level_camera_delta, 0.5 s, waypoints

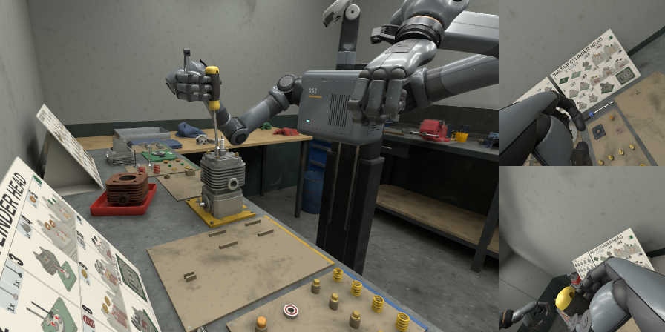R -96 6 707, 88 1 -47, -47 9 -88, 25, tips 16 24 123, 25 66 125, 6 66 124, -14 65 121. L 203 61 441, 0 100 0, 77 0 64, 6, tips 17 -30 108, 25 -62 109, 6 -44 75, -13 -40 66. Base. Camera 379, 1 29 96, 100 -4 0

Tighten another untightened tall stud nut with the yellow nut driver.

R508500516490500505485t507544479i498472488m500486494r499495499 L500500500500500500499t500500500i500501500m500501500r500500499 B500500500
